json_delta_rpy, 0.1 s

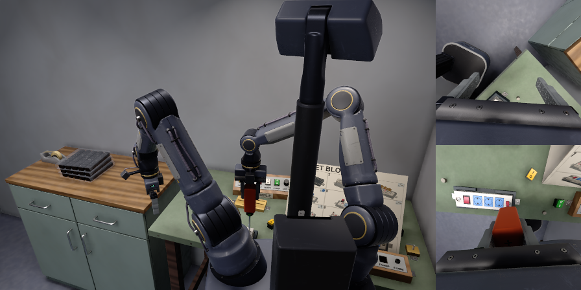R 339 105 216, 0 0 -100, -8 -100 0, 42. L 331 472 180, 0 0 -100, 92 40 0, 110. Base. Camera -610 127 877, 90 9 -43, 8 -100 -3

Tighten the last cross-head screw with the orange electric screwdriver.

{"right": {"position": {"x": 0.5, "y": 0.0, "z": -0.8}, "grip": 0.29}}
